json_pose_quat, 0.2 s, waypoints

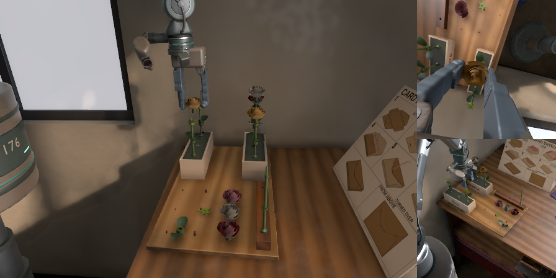R 585 106 1054, 1 -1 -100, -98 18 -1, 43. Base. Camera 630 -675 1302, 2 91 -41, 100 -3 -4
{"arm": {"position": [0.585, 0.106, 1.054], "rotation": [0.001, 0.640, -0.768, 0.005], "gripper": 0.043}, "base": [0.000, 0.000, 0.000]}

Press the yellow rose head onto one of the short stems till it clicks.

{"arm": {"position": [0.576, 0.117, 1.048], "rotation": [0.002, 0.641, -0.768, 0.001], "gripper": 0.033}}
